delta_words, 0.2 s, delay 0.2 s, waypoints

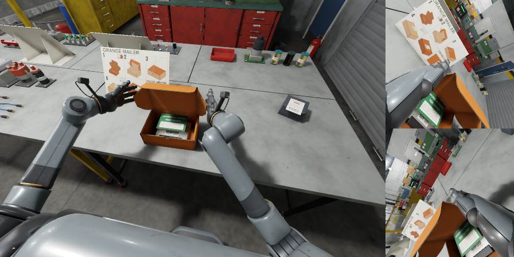R 0 395 461, -85 9 53, 50 47 73, 28, tips 58 103 74, 33 143 96, 6 153 102, -22 146 95. L -214 389 490, 96 11 25, 27 -45 -85, 28, tips 58 -103 74, 33 -143 97, 6 -153 101, -22 -144 97. Base. Camera 653, 0 78 62, 100 0 0

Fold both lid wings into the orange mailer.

R right 0 tipaway 0 close 1t500500500i500500500m500499501r500498502 L right 0 tipaway 0 close 1i500501501r500501501 B500500499
